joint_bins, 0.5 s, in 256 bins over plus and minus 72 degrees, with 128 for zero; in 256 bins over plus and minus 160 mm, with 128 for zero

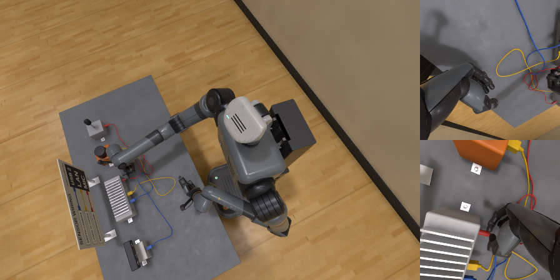R joints 37 19 -21 63 43 -87 121, 650 -160 40, 13 77 -63, -16 -61 -78, 0, tips 12 37 108, 24 53 111, 6 45 63, -13 42 57. L joints -20 23 -43 132 26 -60 145, 359 -41 102, 31 -94 -11, -2 -12 99, 22, tips 17 -28 123, 25 -66 125, 6 -66 125, -13 -41 66. Torso joints 710. Base. Camera 244 238 1287, -8 -35 -93, -95 31 -4

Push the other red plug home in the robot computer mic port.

125 129 128 132 127 127 129 0 128 128 128 128 128 128 128 128 128 128 128 128 128 128 128 128 128 128 128 58 128 128 128 128 128 128 128 128 128 128 128 128 128 128 128 128
